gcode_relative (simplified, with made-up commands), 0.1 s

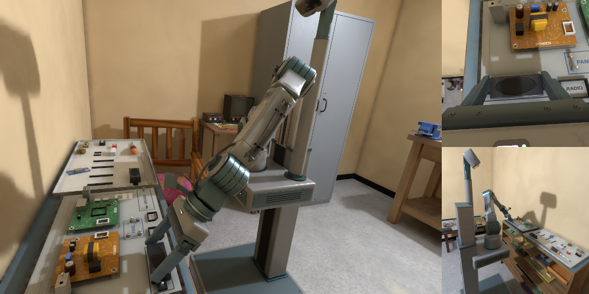R 522 461 47, 65 0 -76, 0 -100 0, 87. Base. Camera 574 871 417, -38 -88 -30, -93 37 9

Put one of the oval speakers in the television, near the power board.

G91 G1 X0.0 Y0.0 Z0.0 A0.0 B0.0 C0.0 S99.9
